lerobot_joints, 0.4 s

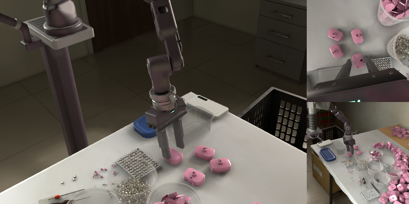R joints -24 78 -32 72 57 35 -35, 617 33 47, 17 2 -98, 9 -100 0, 48. Camera 1175 -455 710, -66 51 -56, 64 77 -6
{"j1.pos": -23.6, "j2.pos": 77.9, "j3.pos": -31.8, "j4.pos": 72.1, "j5.pos": 57.0, "j6.pos": 34.9, "j7.pos": -35.1, "grip.pos": 43}

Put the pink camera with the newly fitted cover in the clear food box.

{"j1.pos": -23.2, "j2.pos": 81.1, "j3.pos": -31.6, "j4.pos": 68.9, "j5.pos": 57.3, "j6.pos": 34.7, "j7.pos": -34.1, "grip.pos": 43}
